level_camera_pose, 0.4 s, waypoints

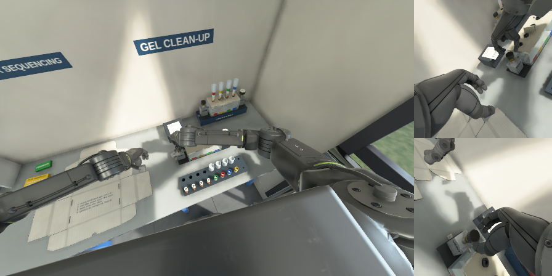R -142 595 356, 0 100 4, -68 -3 74, 28, tips 13 20 104, 21 60 106, 6 60 106, -9 36 47, -18 36 43. L -267 548 240, 1 100 -6, 5 -6 -100, 35, tips 13 -15 105, 20 -63 105, 6 -64 105, -8 -34 55, -18 -33 50. Base. Head -14 56. Camera 1532, 0 83 56, 100 0 0
R465649339500600504432497574028t500500500i500500500m500500500r500500500l500500500 L433637310501600494505494400035t500500500i500500500m500500500r500500500l500500500 B500500500 E500500

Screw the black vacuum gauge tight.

R476645344514599497406514531048t500490500i499510500m500510499r500497505l500497504 L443640320517596476555471422036t500499500i500501500r500500499
